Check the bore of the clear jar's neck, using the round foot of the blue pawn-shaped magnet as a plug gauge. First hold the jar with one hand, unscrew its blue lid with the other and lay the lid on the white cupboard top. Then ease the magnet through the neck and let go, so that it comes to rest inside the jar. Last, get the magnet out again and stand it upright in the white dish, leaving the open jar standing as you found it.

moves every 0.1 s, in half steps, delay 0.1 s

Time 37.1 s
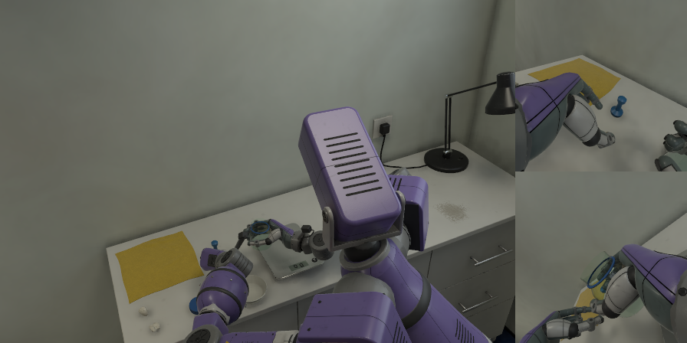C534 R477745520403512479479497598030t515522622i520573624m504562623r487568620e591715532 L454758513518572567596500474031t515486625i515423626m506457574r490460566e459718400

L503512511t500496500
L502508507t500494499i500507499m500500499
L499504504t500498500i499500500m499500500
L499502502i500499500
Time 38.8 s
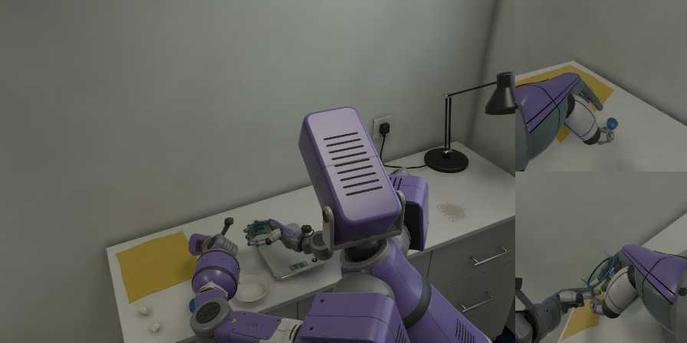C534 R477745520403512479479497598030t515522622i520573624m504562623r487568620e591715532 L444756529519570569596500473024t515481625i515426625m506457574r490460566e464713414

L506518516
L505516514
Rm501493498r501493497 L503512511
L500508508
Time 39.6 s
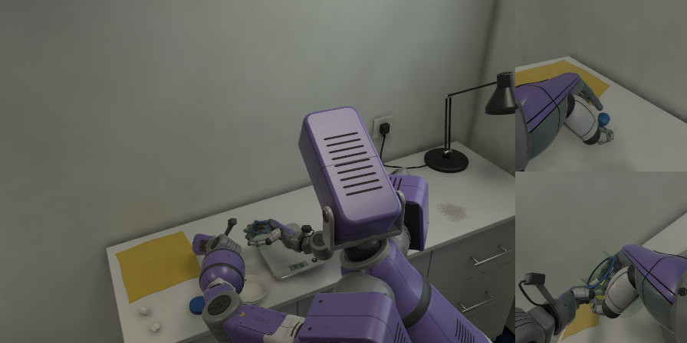C534 R477745520403512479479497598030t514522622i520573624m504562624r487568620e591715532 L446761534519570569596500473024t515481625i515426625m506457574r490460566e469715420

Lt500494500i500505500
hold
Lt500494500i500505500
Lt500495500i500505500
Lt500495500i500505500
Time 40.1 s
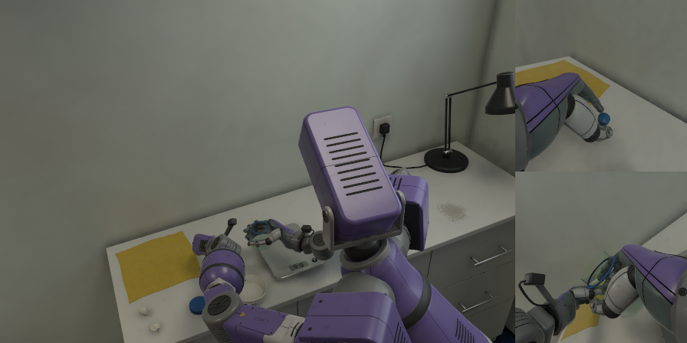C534 R477745520403512479479497598030t514522622i520573624m504562624r487568620e591715532 L446761534519570569596500474016t515475625i515431625m506457574r490460566e469715420

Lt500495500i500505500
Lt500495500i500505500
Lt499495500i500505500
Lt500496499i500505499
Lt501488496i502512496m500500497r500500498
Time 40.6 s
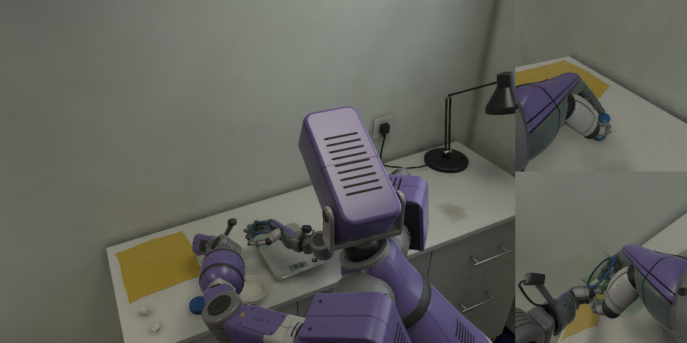C534 R477745520403512479479497598030t514522622i520573624m504562624r487568620e591715532 L446761534518570569596500474008t515470625i515436626m506457574r490460566e469715420

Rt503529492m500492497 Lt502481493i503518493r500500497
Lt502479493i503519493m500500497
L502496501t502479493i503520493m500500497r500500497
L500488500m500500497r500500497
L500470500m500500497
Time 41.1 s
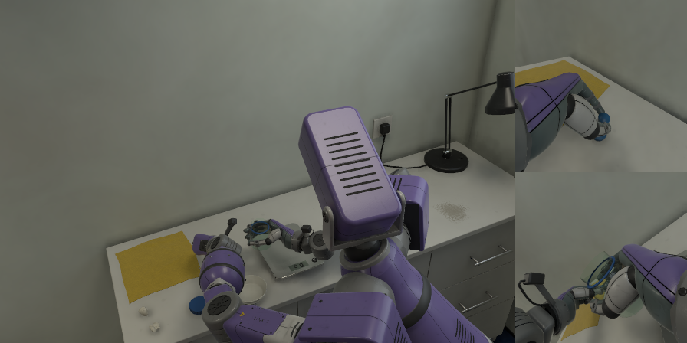C534 R477745520403512479479497598030t515523622i520573624m504562624r487568620e591715532 L446761534519570569596500473007t515469624i515438625m506456571r490460562e469715420

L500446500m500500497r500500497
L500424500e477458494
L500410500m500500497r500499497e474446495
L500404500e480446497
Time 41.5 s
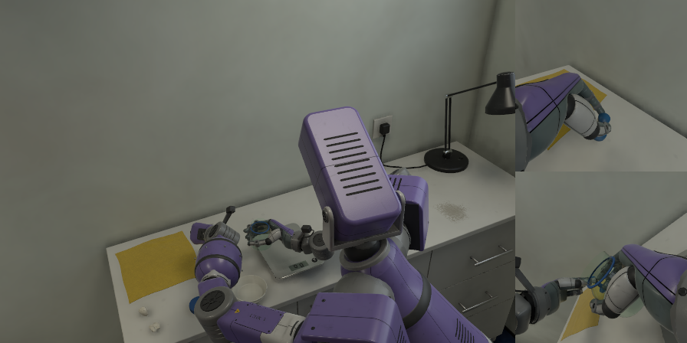C534 R477745520403512479479497598030t515523622i520573624m504562624r487568620e591715532 L446747534518570569596501474007t515469624i515438625m507456567r490460558e465710419

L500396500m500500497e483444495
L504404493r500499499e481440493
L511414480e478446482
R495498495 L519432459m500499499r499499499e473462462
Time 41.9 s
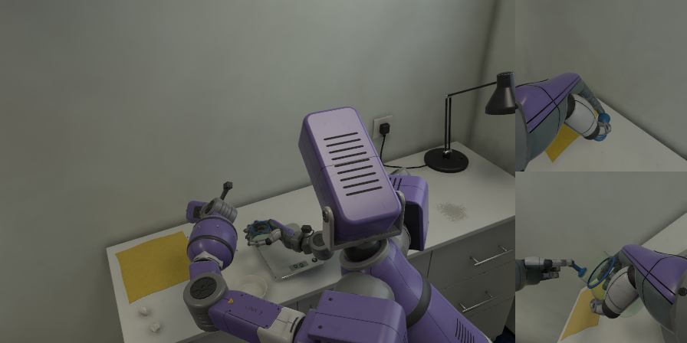C534 R477745520403512479479497598030t515523622i520573624m504562624r487568620e591715532 L446728533518570569596501474007t515469624i515438625m507456564r490459557e461698418

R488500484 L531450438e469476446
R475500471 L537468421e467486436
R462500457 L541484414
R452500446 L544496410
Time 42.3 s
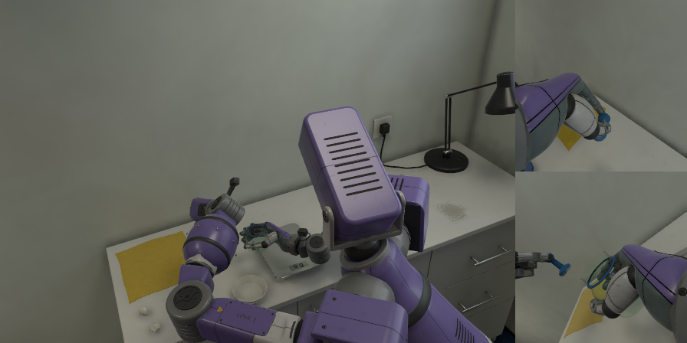C534 R473745516403512479479497598030t515523622i520573624m504562624r487568620e589720530 L453716518518570569597501474007t515469624i515438625m507455563r489458556e454691407

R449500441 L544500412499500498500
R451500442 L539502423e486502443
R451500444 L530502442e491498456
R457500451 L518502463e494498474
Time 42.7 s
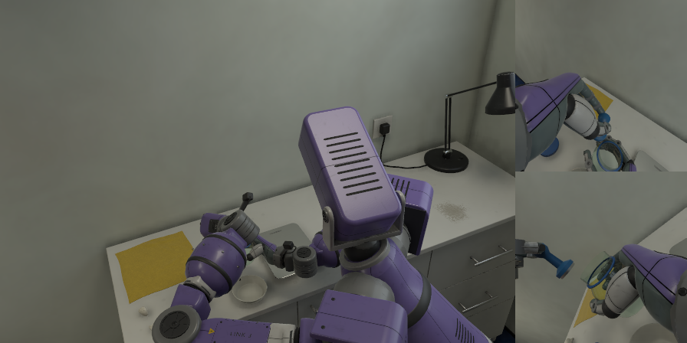C534 R462745503403512479479497598030t515523622i520573624m504562624r487568620e580735523 L462715500518570569597500474007t515469624i515438625m507455563r489458556e450693393

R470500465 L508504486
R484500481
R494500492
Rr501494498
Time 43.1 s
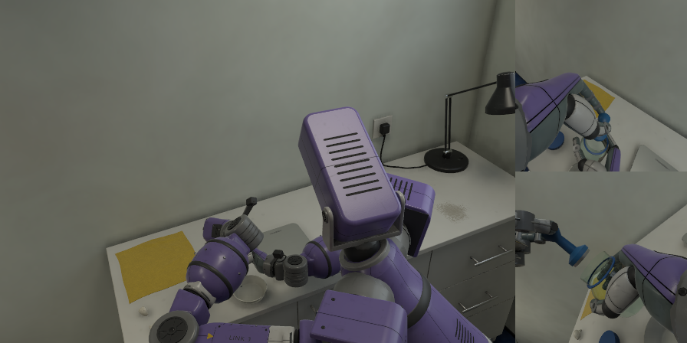C534 R456745496403512479479497598030t515523622i520573624m504562624r487568620e572743517 L464716497518570569597500474007t515469624i515438625m507455563r489458556e449693389

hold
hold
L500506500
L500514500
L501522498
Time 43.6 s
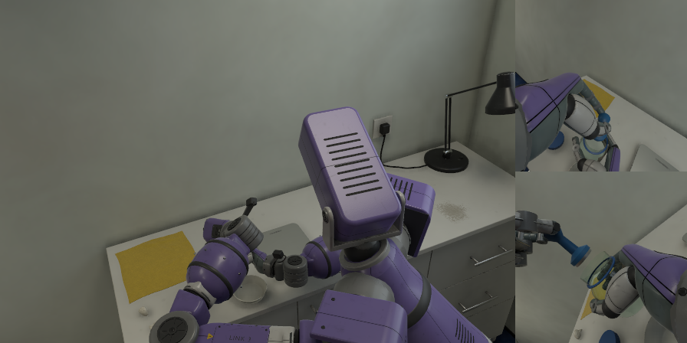C534 R456745496403512479479497598030t515523622i520573624m504562624r488568620e572743517 L464717497519570568597500474007t515469624i515438625m507455563r489458556e449693389

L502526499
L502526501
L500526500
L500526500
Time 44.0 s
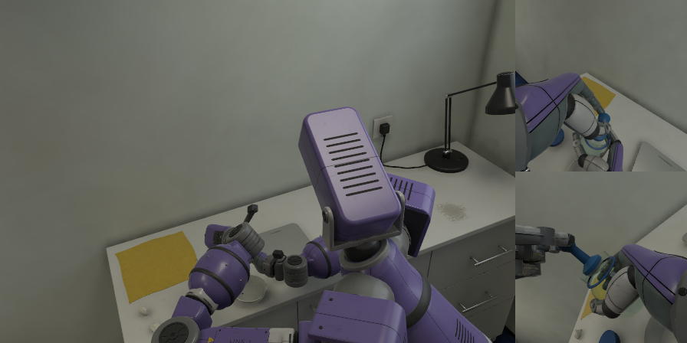C534 R456745496403512479479497598030t515523622i520573624m504562624r488568620e572743517 L464722497519570569597500474007t515469624i515438625m507455563r489458556e449697389

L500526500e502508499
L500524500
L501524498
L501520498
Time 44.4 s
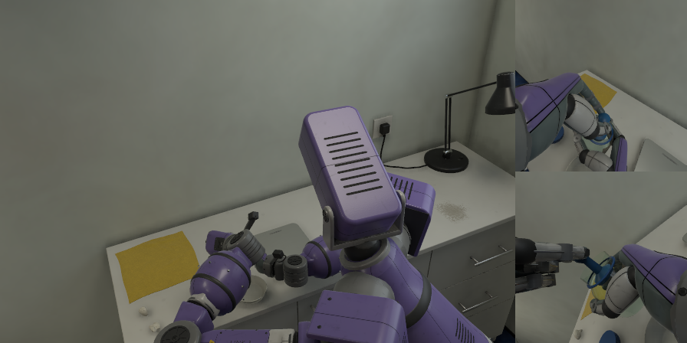C534 R456745496403512479479497598030t515523622i520573624m504562624r488568620e572743517 L464728497519570568597500474007t515469624i515438625m507455563r489458556e450699388

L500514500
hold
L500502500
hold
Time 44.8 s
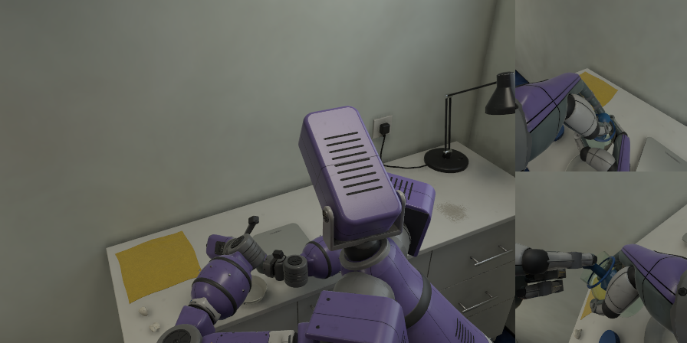C534 R456745496403512479479497598030t515523622i520573624m504562624r488568620e572743517 L464730497519570569597500474007t515469624i515438625m507455563r489458556e450702388

hold
Lt501489497i502510497
Lt501500500i500501500
Lt500501500i500499500
Lt500502500i500499500
Lt500502500i500498500
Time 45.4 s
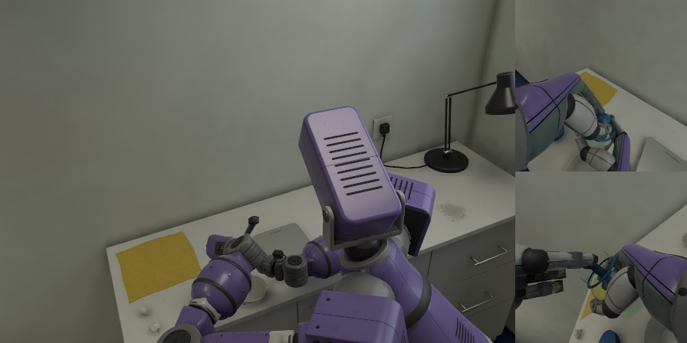C534 R456745496403512479479497598030t515523622i520573624m504562624r488568620e572743517 L464730497519570569597500474010t516471625i515436626m507455563r489458556e450702388

Lt500502500i500498500
Lt500505500i500495500m500500502r500501504
Lm500501507r500501505
Lm500502508r501501505
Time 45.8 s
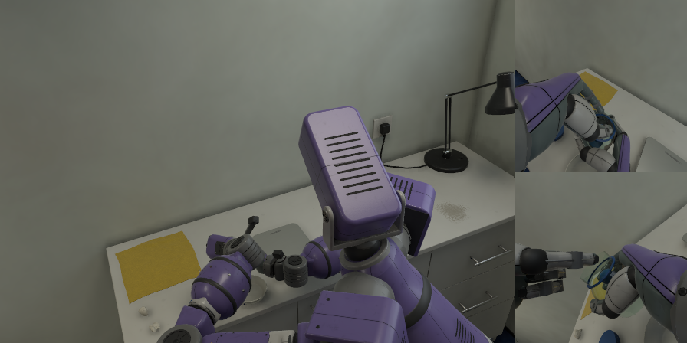C534 R456745496403512479479497598030t515523622i520573624m504562624r488568620e572743517 L464730497519570569597500474015t515474625i515432626m507455564r489458558e450702388

Lm500501507r501501506
Lm499500505
Lm499500502r500501504
L500498500m500499502
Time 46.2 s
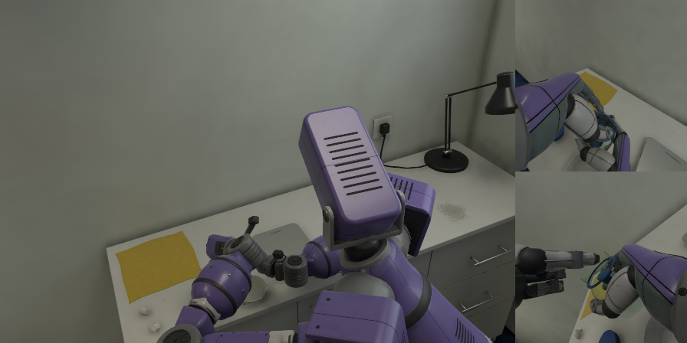C534 R456745496403512479479497598030t515523622i520573624m504562624r488568620e572743517 L464730497519570569597500474018t515476625i515430626m507457572r490460564e450702388

L500496500
L500492500
L500490500
L500488500
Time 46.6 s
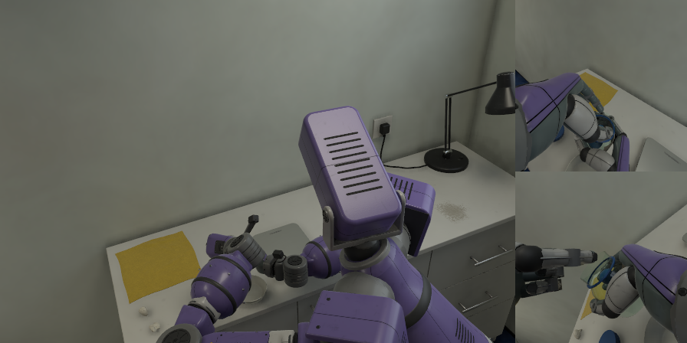C534 R456745496403512479479497598030t515523622i520573624m504562624r488568620e572743517 L464730497519570569597500474018t515477625i515430626m507456574r490460566e450701388

L500488500
Rt503529493m501491496r500495499 L500490500
L500492500
L500494500
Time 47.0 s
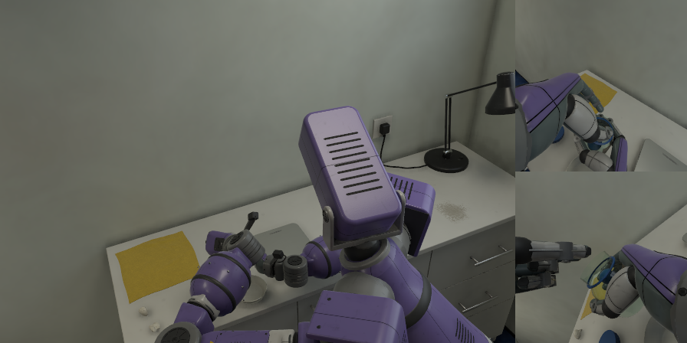C534 R456745496403512479479497598030t515522622i520573624m504562624r487568620e572743517 L464727497519570569597500474018t515477625i515430626m507456574r490460566e450700388

hold
hold
hold
R499498502507500498500 L496500499503498497500t500494500i500506500
R499496502514502495500 L493498494508498494500
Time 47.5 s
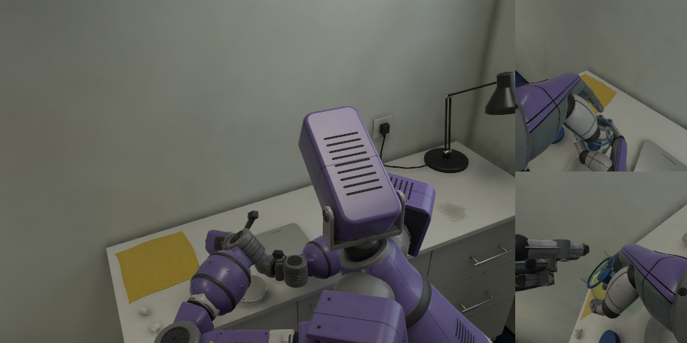C534 R456745496403512479479497598030t515522623i520573624m505562624r487568620e572743517 L464726497519570569597500474018t515477625i515430626m507456574r490460566e450700388

R499494502519502491500 L492498490513498489500t500494500i500507500e499514473
R501492502524500488500 L493496486519496482500t500495500i500505500e499520465
R503490505528500487500 L492498481520496478500t500495498i501507498m500500499
R502490507530500487500 L492498481522496479500t500498500i500502500m499500500
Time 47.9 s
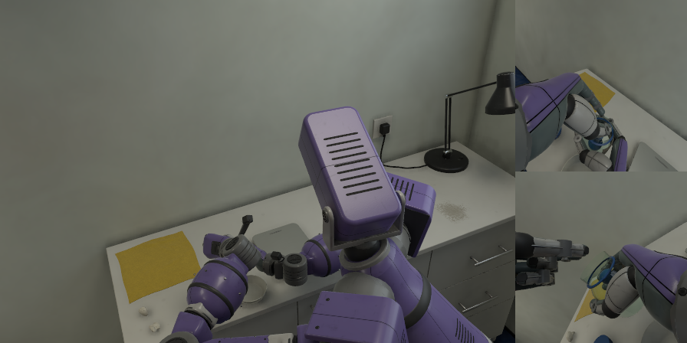C534 R456745497404519482479487597030t515522623i520573624m505562624r487568620e571742519 L463726496522564574597495475009t515471625i515437626m507456574r490460566e450703383

R501490504531498485500 L492498483522494479500t500499500
R503488505533500486500 L492500481522494479500
R502486507533500486500 L492500483524496479500
R502486507533500484500 L492502483525496477500e516534461
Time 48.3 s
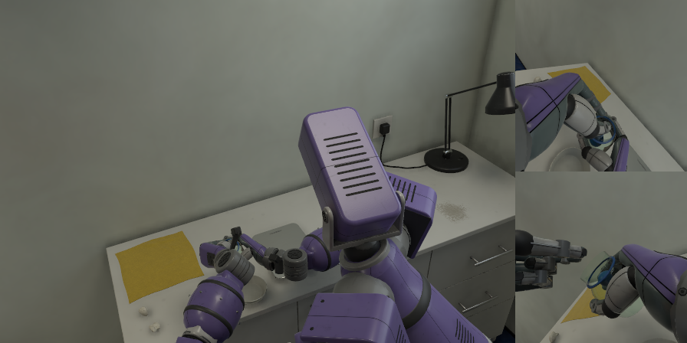C534 R457743499407534489476465590030t515522623i520573624m505562624r487568620e569739522 L461724492528544585596482478004t515467624i516439626m506456574r490460566e452711374

R503486505533500484500 L494502484523494477500e517532465
R503484505533500486500 L494502484525494477500
R503484505533500486500 L493506486525494477500e528552470
R503482505533500486500 L495506488525496477500e535560476
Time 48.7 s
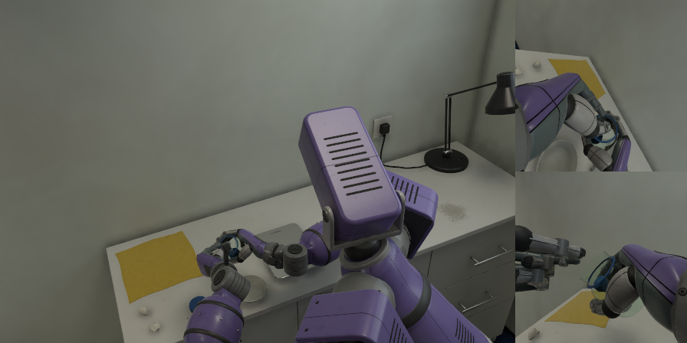C534 R457740500412547499471446579030t515522623i520573624m505562624r487568620e568735525 L460724488531523592592470477004t515467624i516439626m506456574r490460566e456719366

R501480504533500484500 L495506488525496477500e544566481
R501482502531500483500 L497506489522494479500e549566486
R501480502531500485500 L496506491522494479500e552564491
R501480504533500486500 L498508491525494477500e555562494
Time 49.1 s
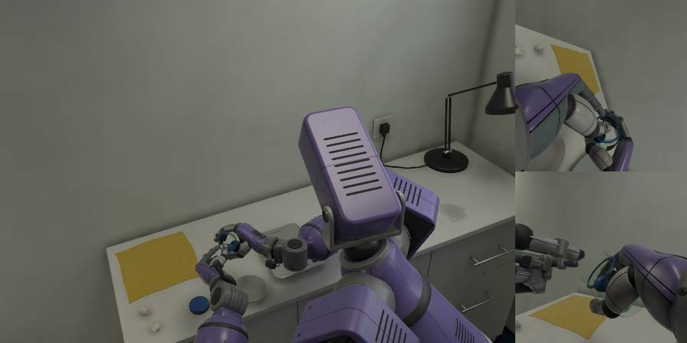C534 R458736502418556512463432564030t515522623i520573624m505562624r487568620e565732528 L458724486529502596587459474004t515467624i516439626m506456574r490460566e464732362

R501480502533500484500 L498508493525494477500e558560499
R502478501533498484500m500492497r501494498 L500506494525494477500e563558504
R500478500533500486500 L499506496525494477500e566556509
R500478500533500486500 L501508498525494477500
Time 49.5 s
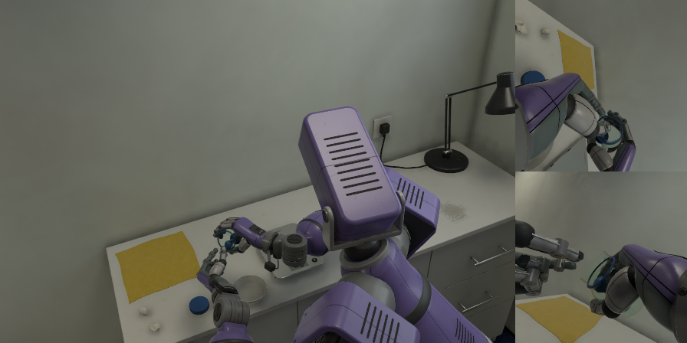C534 R458732503424560526455423546030t515522623i520573624m505562624r487568620e562729530 L458725484524480595580449469004t515467624i516439626m506456574r490460566e477745361

R500476500531500485500 L501508498525494477500e562544516
R500476500533500484500 L502506499523494477500e565542519
R500482500533500484500 L503510503523494477500
R499486502531500485500 L504514507524494479500
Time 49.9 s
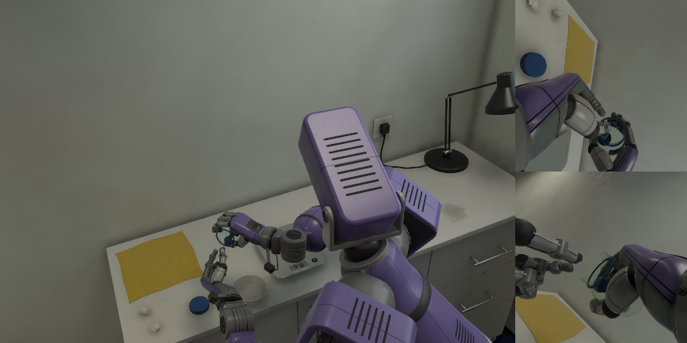C534 R459728503431560539447420529030t515522623i520573624m504562624r488568620e558726531 L457726484516462591573443463004t515467624i516439626m506456574r490460566e490754364

R499488502531500485500 L506516508524494479500
R502488501533500486500 L508516508525494477500
R500488500531500485500 L506512510526498480500
R500488500529500485500 L506510510527500484500
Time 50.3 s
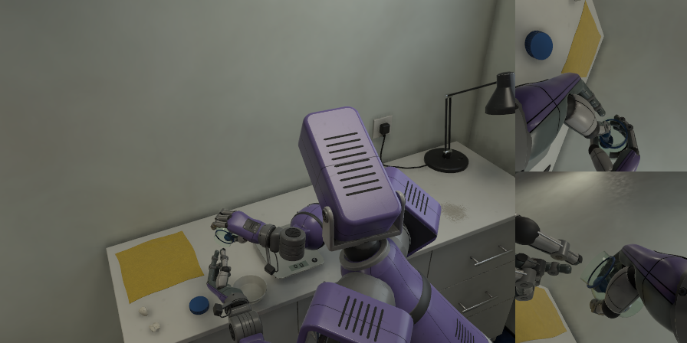C534 R459724504437556554438422509030t515522623i520573624m504562624r488568620e555724532 L458728485505445583565438456004t515467624i516439626m506456574r490460566e503760370

R498488499528500487500 L504510509528500487500
R501490498528500489500e486486505 L506510510528500489500
R501490498526500488500 L505508512526500488500
R498490499526500488500 L505508512526500488500e510502523
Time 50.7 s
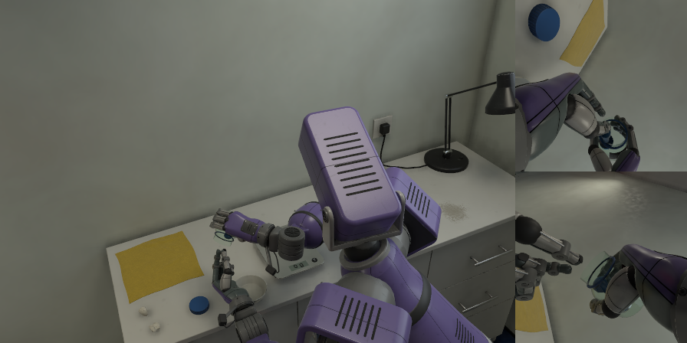C534 R459721504444548567429430490030t515522623i520573624m504562624r488568620e552722533 L459730486496427568557443441004t515467624i516439626m506456574r490460566e508762374

R499490498526500488500 L505506512526500488500e503502521
R499490498521500489500 L504504509523500490500e499500520
R499494498512498493500 L503502505514500493500e499500512
hold
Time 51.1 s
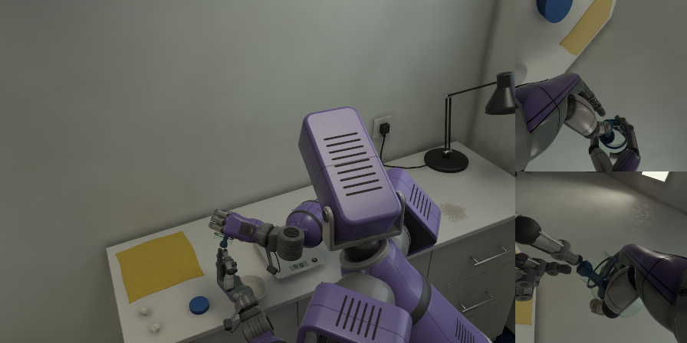C534 R459719505447540575424439479030t515522623i520573624m504562624r488568620e549720533 L460731488490417554553449432004t515467624i516439626m506456574r490460566e509762380

hold
L500500500498500499500
R502502501493500504500 L499498498491500504500
R501506502483500508500 L498496493481500508500
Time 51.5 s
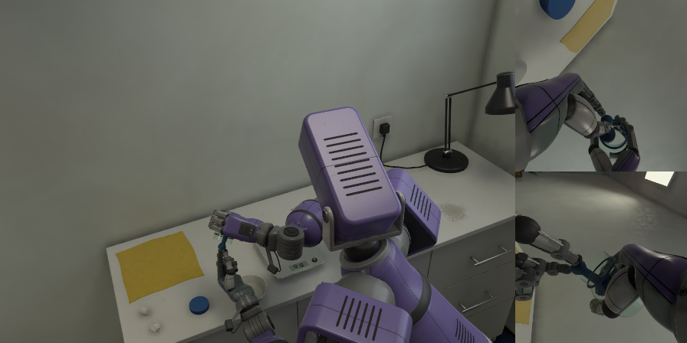C534 R459719504447538576423441476030t515522623i520573624m504562624r488568620e549720533 L460731488488415551552451430004t515467624i516439626m506456574r490460566e509762380

R501510502474500512500 L495494488474500512500
R501512502469502515500 L493492488469500515500
R501512502469502515500 L495492488469500515500
R501510502472500513500 L495492488474500514500
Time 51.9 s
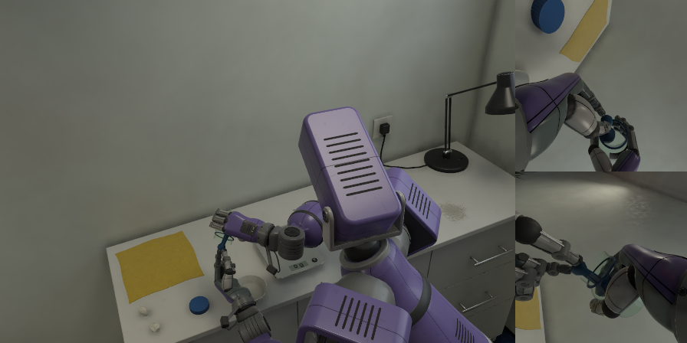C534 R459721505444547569428431488030t515522623i520573624m504562624r488568620e552722533 L459730487495425566557443440004t515467624i516439626m506456574r490460566e509762375

R501510502472500511500 L495490488474500512500
R500510500474500512500 L496490491474500512500
R499510498474500512500 L496490493472500511500
R501510498472500511500 L496488493472500513500
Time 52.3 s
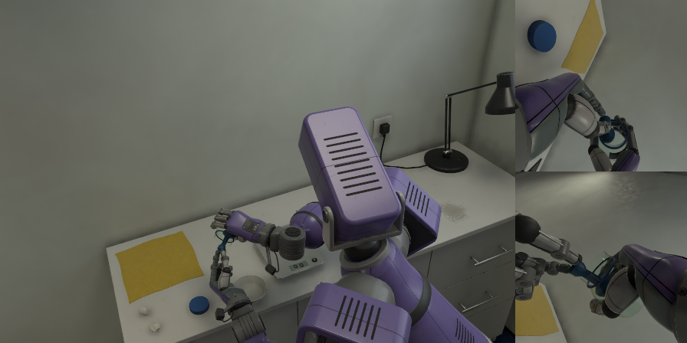C534 R459724504439554558435424503030t515522623i520573624m504562624r488568620e555723532 L458728485501440580562438452004t515467624i516439626m506456574r490460566e507762372

R500508500472500513500 L496488493474500514500
R499510498474500512500 L496490493474500512500
R499508498479500511500 L499490496477500508500
R501508498483500508500 L499492498483500508500
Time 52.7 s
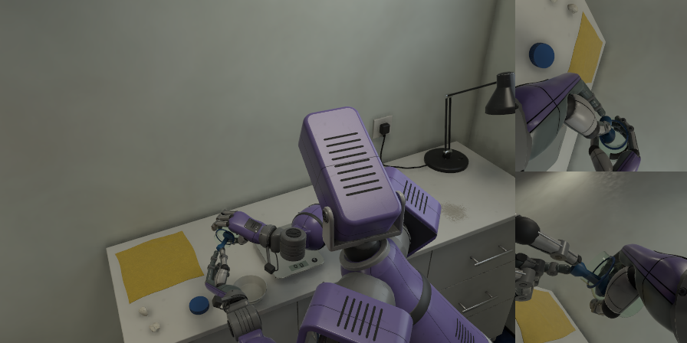C534 R459726504434559546443420519030t515522623i520573624m504562624r488568620e557725532 L458727484506458591568436466004t516467624i516439626m506456574r490460566e503760371

R500504500491500504500 L500496500490500506500
hold
L500500500
hold
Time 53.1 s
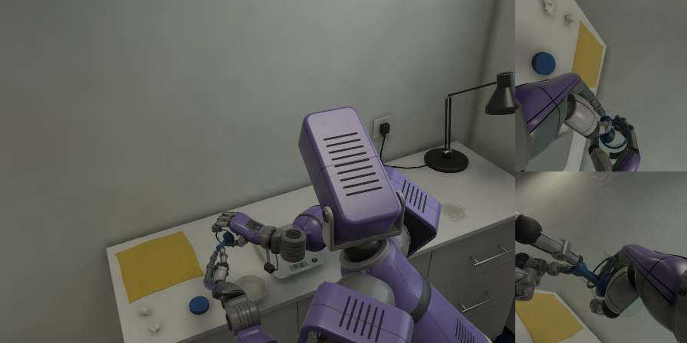C534 R459727503432560541446420526030t515522623i520573624m504562624r488568620e558726531 L458726484508466594571436471004t516467624i516439626m506456574r490460566e501760371

Lt500502500i500498499
Lt499507500i499493499
Lt499509500i499490500
Lt500507500
hold
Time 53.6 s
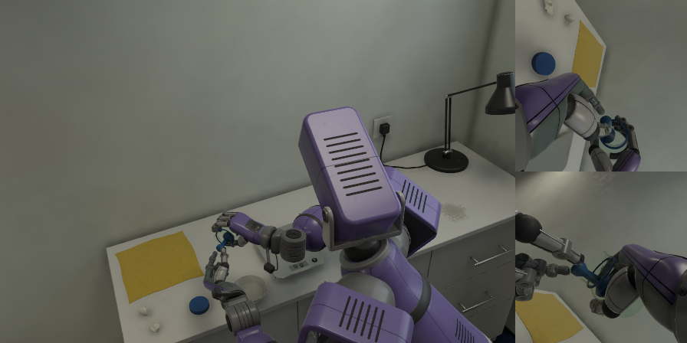C534 R459727503432560542446420526030t515522623i520573624m504562624r488568620e558726531 L458726484508466594571436471010t515471624i515436625m506456574r490460566e501760371

hold
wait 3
L501498502
L501498504502502499500
L502498509504504499500
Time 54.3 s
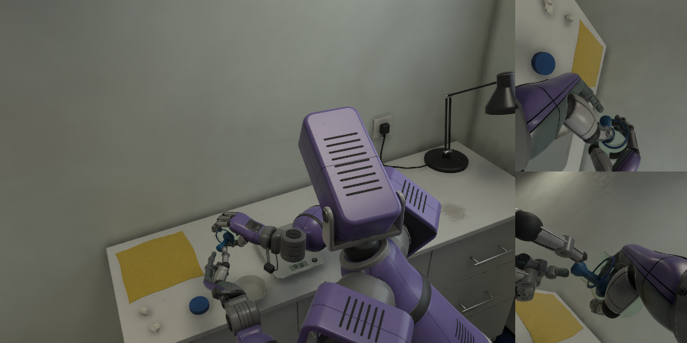C534 R459727503432560542445420526030t515522623i520573624m504562624r488568620e558726531 L458726484508466594571436471018t515476624i515430626m506456574r490460566e501760371

L502498509504506499500
L502498509502504499500
L502500507502504499500
hold
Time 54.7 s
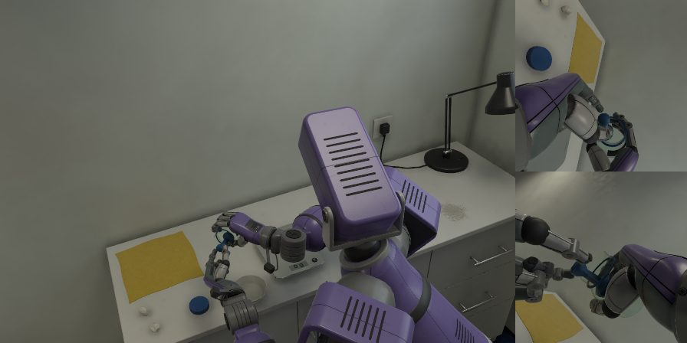C534 R459727503432560542445420526030t515522623i520573624m504562624r488568620e558726531 L458726486511463592569436467018t515476624i515430626m506456574r490460566e499759372

hold
hold
Lt500494500i500506500
hold
Lt500494500i500507500
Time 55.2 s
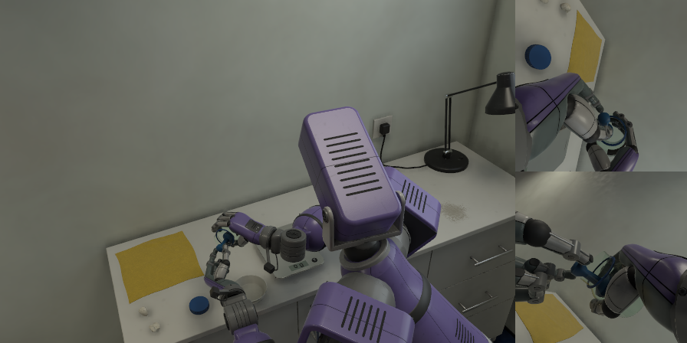C534 R459727503432560542445420526030t515522623i520573624m504562624r488568620e558726531 L458726486511463592569436466014t515474625i515432626m506456574r490460566e498759372

Lt500495500i501507500
Lt500496500i501507500
Lt500496499i500506498
Lt501488496i501513495m501500497r500499498
